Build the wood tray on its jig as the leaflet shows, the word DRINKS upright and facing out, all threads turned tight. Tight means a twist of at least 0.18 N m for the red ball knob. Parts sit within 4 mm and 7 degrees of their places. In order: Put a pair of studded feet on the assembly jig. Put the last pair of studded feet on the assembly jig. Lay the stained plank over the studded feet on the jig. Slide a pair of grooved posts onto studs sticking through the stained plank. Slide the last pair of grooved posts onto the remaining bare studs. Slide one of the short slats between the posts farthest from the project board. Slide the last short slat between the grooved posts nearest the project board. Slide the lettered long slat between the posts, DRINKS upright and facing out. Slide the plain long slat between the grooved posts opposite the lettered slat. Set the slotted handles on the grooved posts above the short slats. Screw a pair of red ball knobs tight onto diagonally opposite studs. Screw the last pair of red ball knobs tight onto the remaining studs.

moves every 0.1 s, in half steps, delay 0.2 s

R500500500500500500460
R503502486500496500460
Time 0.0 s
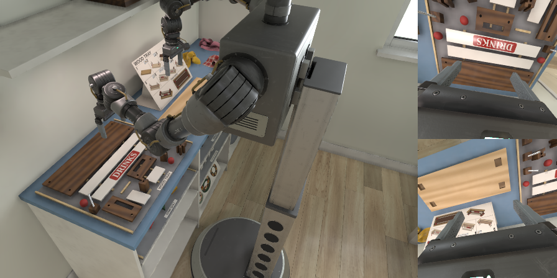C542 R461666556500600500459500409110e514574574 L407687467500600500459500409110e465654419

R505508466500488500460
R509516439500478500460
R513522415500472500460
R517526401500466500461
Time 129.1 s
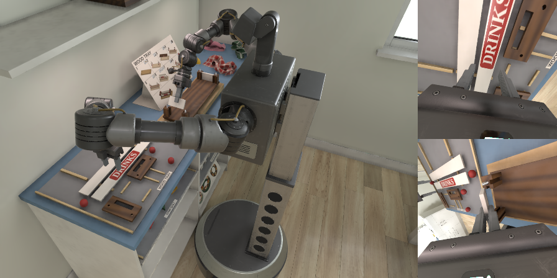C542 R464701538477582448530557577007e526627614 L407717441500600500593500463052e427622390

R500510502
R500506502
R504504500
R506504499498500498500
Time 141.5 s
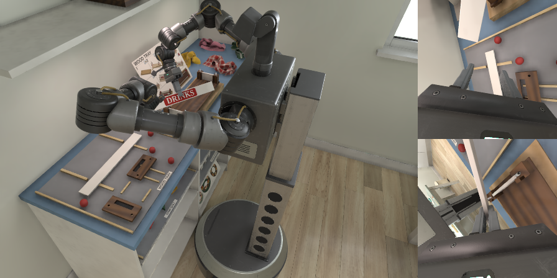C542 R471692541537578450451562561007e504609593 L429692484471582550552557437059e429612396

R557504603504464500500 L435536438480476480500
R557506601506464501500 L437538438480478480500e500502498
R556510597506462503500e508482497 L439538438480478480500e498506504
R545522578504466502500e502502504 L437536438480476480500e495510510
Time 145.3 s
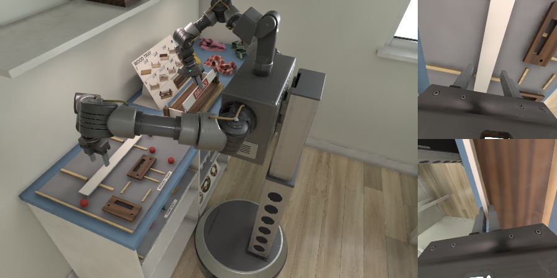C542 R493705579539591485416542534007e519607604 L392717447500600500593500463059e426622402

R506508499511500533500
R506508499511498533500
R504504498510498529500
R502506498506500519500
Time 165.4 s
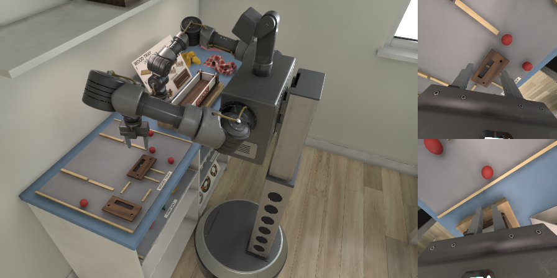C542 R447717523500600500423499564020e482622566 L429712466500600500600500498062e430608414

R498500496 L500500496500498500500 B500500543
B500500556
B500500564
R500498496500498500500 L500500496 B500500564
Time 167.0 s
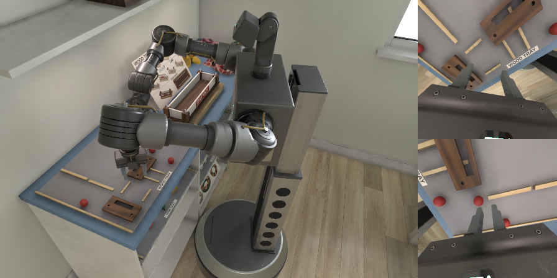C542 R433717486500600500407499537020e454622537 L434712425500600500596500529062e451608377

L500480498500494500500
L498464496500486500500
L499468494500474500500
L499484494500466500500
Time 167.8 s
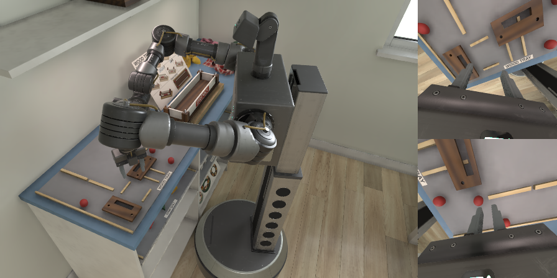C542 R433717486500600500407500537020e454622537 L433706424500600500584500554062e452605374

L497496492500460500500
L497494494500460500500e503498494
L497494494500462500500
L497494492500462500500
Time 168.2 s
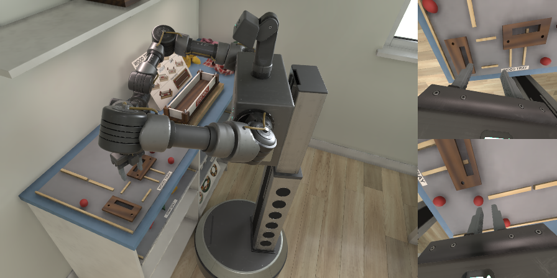C542 R433717486500600500407499537020e454622537 L433705422500600500565500576062e453606372

L497494492500460500500
L495494492500460500500
L495494492500460500500
L497494492500460500500
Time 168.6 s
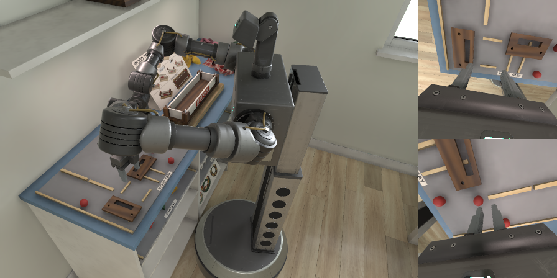C542 R433717486500600500407499537020e454622537 L432703420500600500541500591062e453606370

L497494492500462500500
L497496492500462500500e502498498
L497496492500460500500
L497494492500460500500
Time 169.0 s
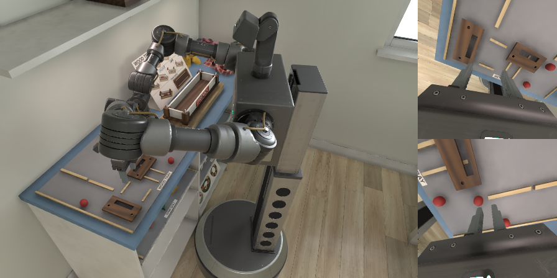C542 R433717486500600500407500537020e454622537 L431702419500600500513500599062e454606368

L497494492500462500500
L497494492500462500500
L497494492500460500500
L497494492500460500500
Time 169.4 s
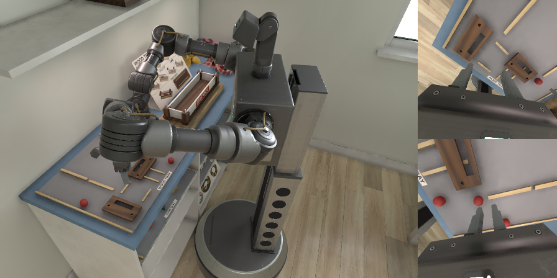C542 R433717486500600500407500537020e454622537 L430701417500600500485500599062e454606366

L497496494500462500500
L497496494500462500500
L497494492500460500500e504494496
R500496498500500500540 L497494492500460500500e504494496
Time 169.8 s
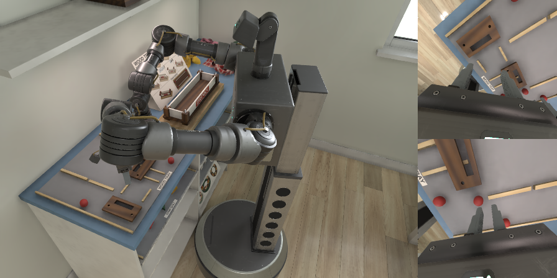C542 R433717486500600500407499537020e454622537 L429700415500600500457499590062e455607365

R501482488500500500540 L497494492500460500500
R500468472500500500540 L497494492500460500500
R497478438500500500540 L497494490500462500500
R494496405500500500536 L497494490500462500500
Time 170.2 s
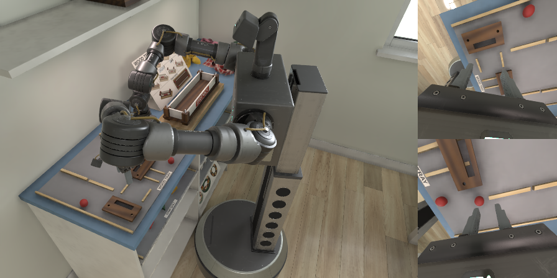C542 R433714484500600500407500537041e454621537 L428699414500600500433500574062e456607363

R494508387 L495496492500462500500
R496512389 L495496492500460500500
R499522420 L497494492500460500500
R498528454 L499494492500460500500
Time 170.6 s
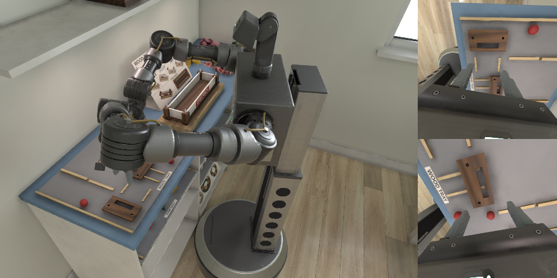C542 R432713465500600500407500537084e454621520 L428698412500600500415500553062e456607362

R498522482 L497494494500460500500
L494494495500462500500
R500500500 L497494494500462500500e502496498
L497496492500460498500
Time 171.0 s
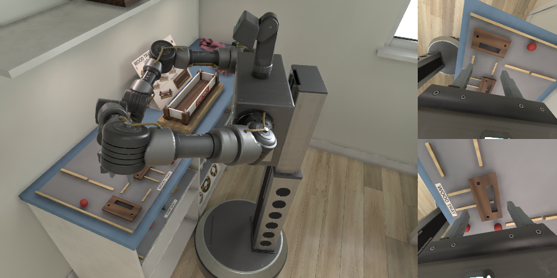C542 R432718456500600500407500537084e456626507 L427697410499600500403499526062e457608360

L497494492500460500500e506484503
L497494492500462500500e508480503
L499494494500462500500
L497494494500460500500
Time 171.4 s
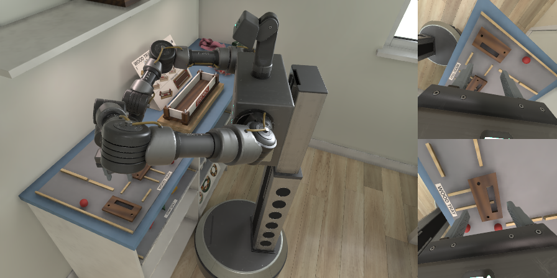C542 R432718455500600500407500537084e456626508 L426696408500600500400500497062e457607359

L497494492500460500500
L497494490500462500500
L497494492500462500500
L495494492500460500500
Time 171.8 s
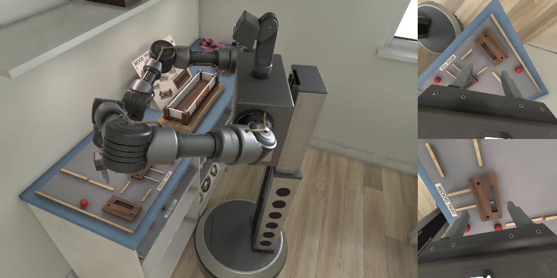C542 R432718456500600500407500537084e456626508 L425695407500600500405500469062e458606359

L497496492500460500500
L497496492500460500500e506486501
L497494494500462500500e508476505
L497492494500462500500
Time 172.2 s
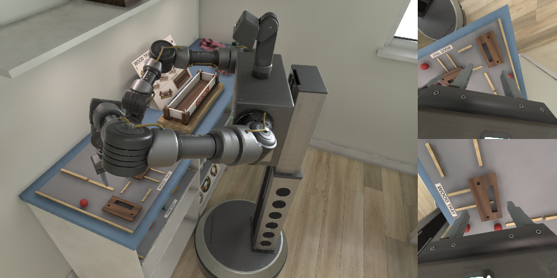C542 R432718456500600500407500537084e456626508 L424694405500600500418500443062e459607357

L497494494500462500500
L497496492500460500500
L497496490500460500500
L497494492500462500500
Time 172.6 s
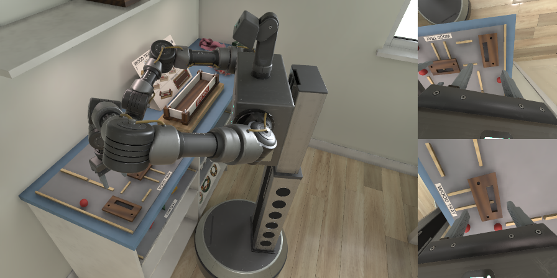C542 R432718456499600500407499537084e456626508 L424693404500600500434500425062e460604357

L497494494500466500500e502498496
L498496496500474500500
L498498498500486500500
L500500498
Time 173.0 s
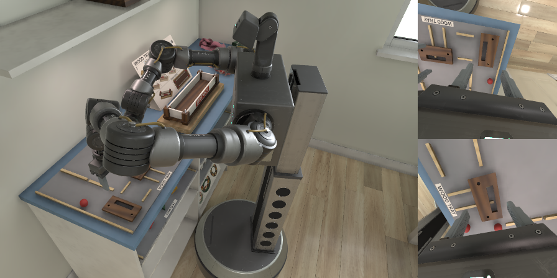C542 R432718456500600500407500537084e456626508 L423692402500600500459500409062e460605356

hold
L500500500500500500500
hold
hold
hold
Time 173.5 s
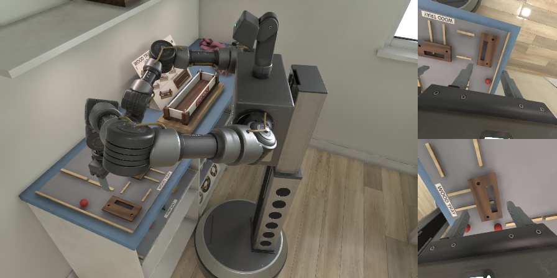C542 R432718456500600500407500537084e456626508 L423691401500600500463500407062e460605356

R500520502
R500542502
R502558502
R500558502
R500548502
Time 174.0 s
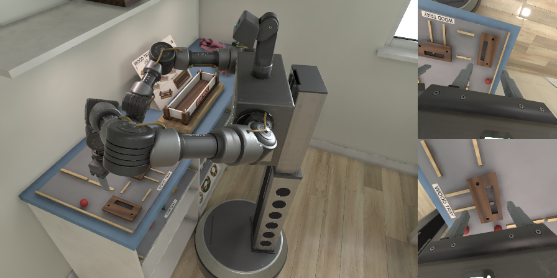C542 R432722456500600500407499537084e455629507 L423691401500600500463500407062e460605356

R500534500500500500500
R502518500 L502498500
hold
R500500500500500500460
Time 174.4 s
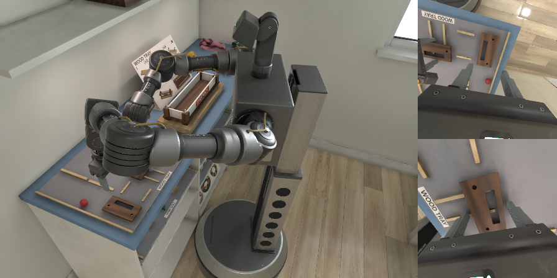C542 R432731456500600500407500537084e455636506 L423692401500600500463500407062e460605356

R500500500500500500460
R500500500500500500460
R500500500500500500460
R500500500500500500490
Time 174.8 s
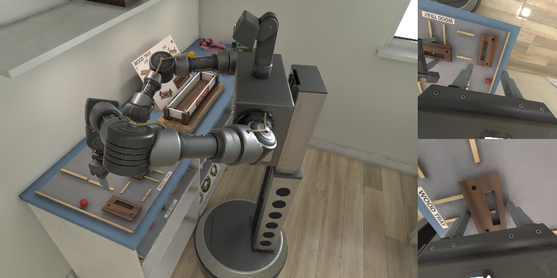C542 R432733456500600500407500537079e455636506 L423691401500600500463500407062e460605356

R500500500500500500490
R500500500500500500490
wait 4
R501480506 L500498500500500500522
R503458516 L500502500
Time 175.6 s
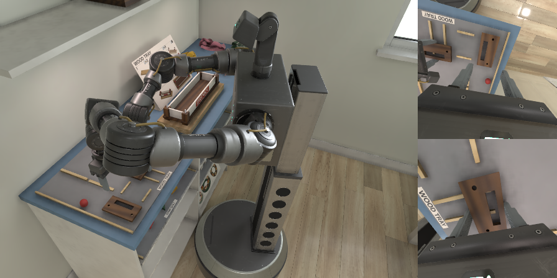C542 R432733456500600500407500536069e455636506 L423691401500600500463500407062e460605356

R504442543 L500536502
R506438571 L502578502
R504438587 L502602500e478558502
R504444587 L498600502e479554506
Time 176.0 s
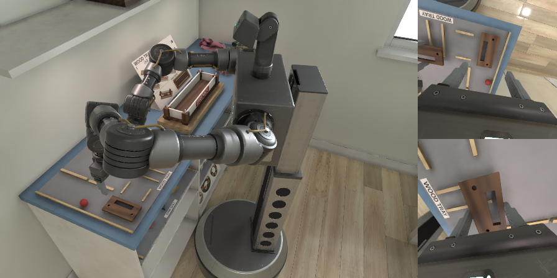C542 R433724462500600500407500536069e454631511 L423696401500600500463500407084e459606356

R506454571 L500580500
R506466551 L502554500
R504480526 L502528500
hold
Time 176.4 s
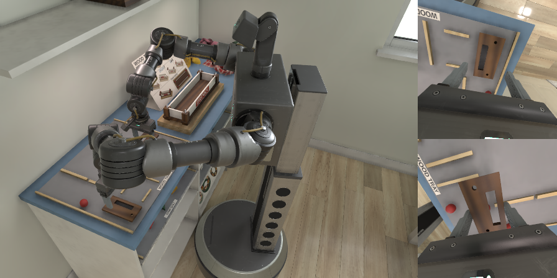C542 R434714477500600500407500537069e454622529 L423714401500600500463500407084e455618357

hold
hold
hold
L500498500
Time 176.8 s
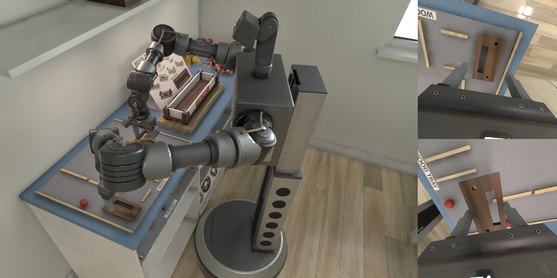C542 R434712480500600500407500537069e454620532 L423717401500600500463500407084e454620357

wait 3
L500520500
L502542500
L502558500
R500500500 L500560500
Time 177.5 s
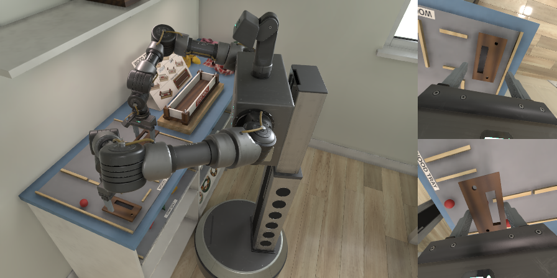C542 R434712480500600500407500537069e454620532 L423719401500600500463500407084e454621357

L500552500500498500500
L502536502
L502516500
hold
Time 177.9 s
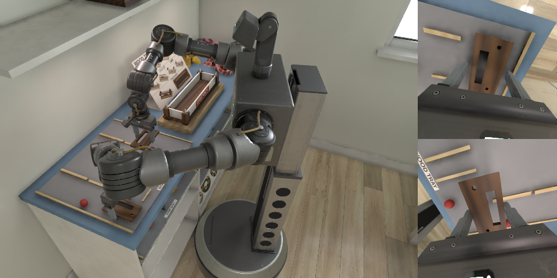C542 R434712480500600500407500537069e454620532 L423731401500600500463500407084e452630358

L500500500
L500500500500500500460
L500500500500500500460
L500498500500500500460
L500498500500500500460
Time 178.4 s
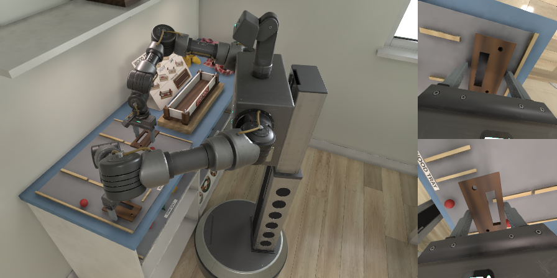C542 R434712480500600500407500537069e454620532 L423733401500600500464500407084e452631358

L500500500500500500490
L500500500500500500490
L500500502500500500490
hold
hold
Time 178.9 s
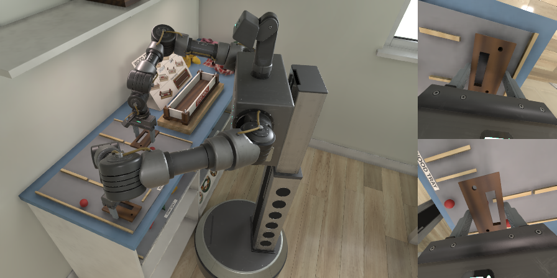C542 R434712480500600500407500537069e454620532 L423733401500600500464500407069e452631358

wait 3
R500480500 L502476500e502478502
R500456500 L502454500
R502428500e518434500 L500442500
R504412500e526414498 L502448500
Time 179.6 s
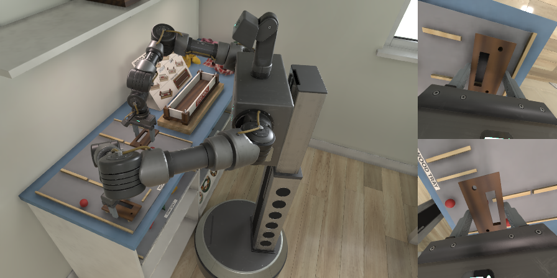C542 R434709480500600500407500536069e454619533 L423730402500600500464500407069e452630358

R502404500e528418498 L502468500
R500408500e526434500
R498424500e526442496 L498500500
R498446500e525450492
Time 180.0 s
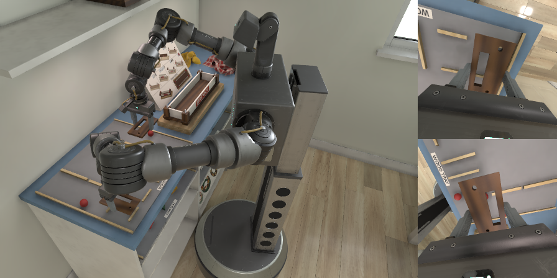C542 R434691480500600500407500536069e459604533 L423721401500600500464500407069e454623357

R500472500e515470493
Re506488499 L502498500
hold
hold
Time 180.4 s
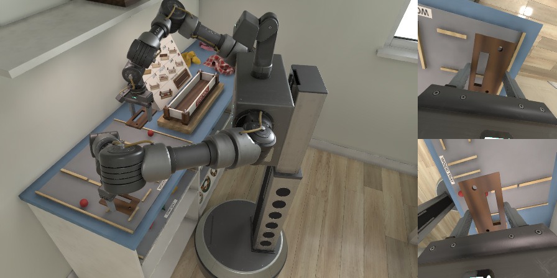C542 R434682480500600500407500537069e464594532 L423721401500600500464500407069e454623357

hold
B500500496
B500500484
B500500467
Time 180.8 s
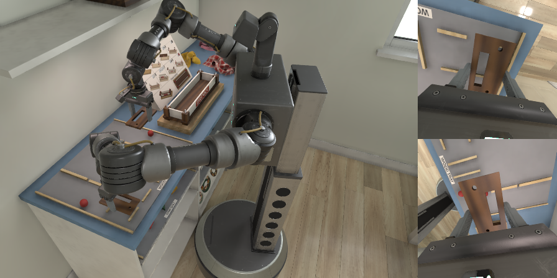C542 R434682480500600500407500537069e464594531 L423721402500600500464500407069e454623357

R499500506 L499500506 B500500452
B500500441
R501500506 L499498506 B500500434
L500498502500502500500 B500500433
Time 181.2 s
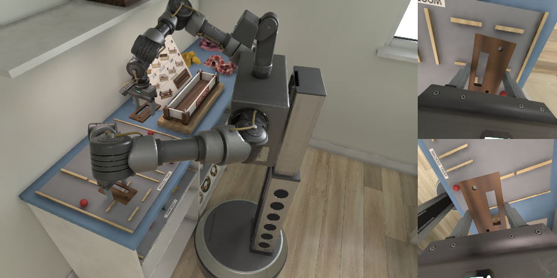C542 R436682493500600501412500547069e470594540 L417722417500600500454500411069e445623367

B500500437
B500500445
B500500457
B500500473
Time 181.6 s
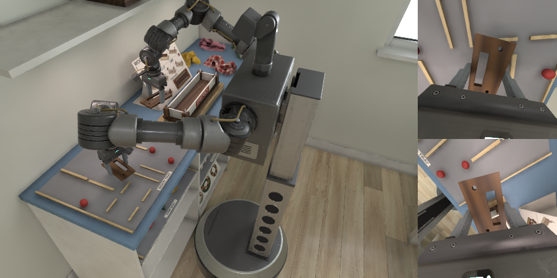C542 R445682517500600500422500563069e487594556 L411721446500600500436500423069e428623392

R500498496 L500500496 B500500490
R499498494 L501500492
hold
hold
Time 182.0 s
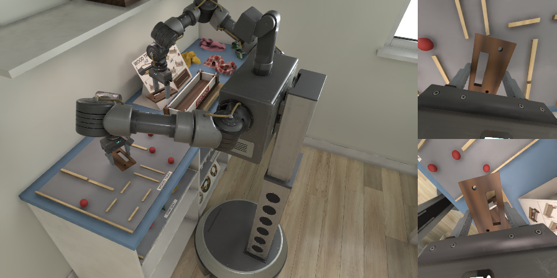C542 R449682525500600500427500568069e496594562 L410721456500600500431500427069e422623404

hold
R503500506 L502498504500502500500
R512502521500506500500 L509496511500510500500
R521506540500514500500 L516492521500522500500
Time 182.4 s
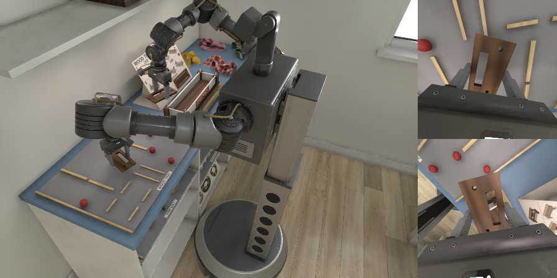C542 R449682525500600500427500568069e495594562 L410721456500600500431500427069e423623403

R534510567500522500500 L523488532500532500500
R546512590500526500500 L527486540500536500500
R552512599500528500500 L528488543500538500500
R550512599500530500500 L529488541500540500500
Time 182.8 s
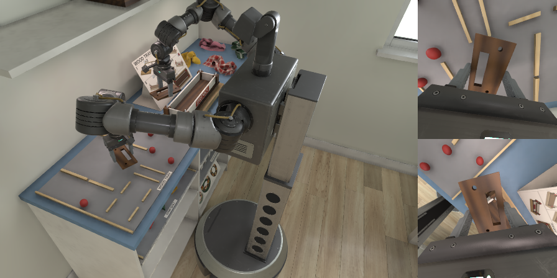C542 R454683535500600500435500576069e499595570 L413720460500600501420501440069e422622406

R550514597500530498500 L527488536500540500500
R550514597500530498500e562510572 L527486536500538500500e505480539
R552514597500530500500e566508566 L527486538500538500500e506480541
R552512597500530500500 L529486541500540500500e507484539
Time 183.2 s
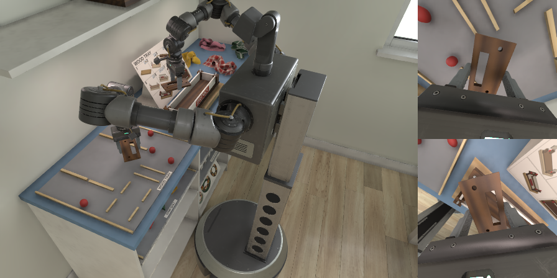C542 R463686553500600500450500587069e510598587 L418718468500600500408500462069e423620413

R552512597500530500500 L529488541500540500500e507486537
R550512599502530500500 L529486539500540500500
R548512597502530500500 L527488538500538500500
R550514597502530498500 L527488538500538500500
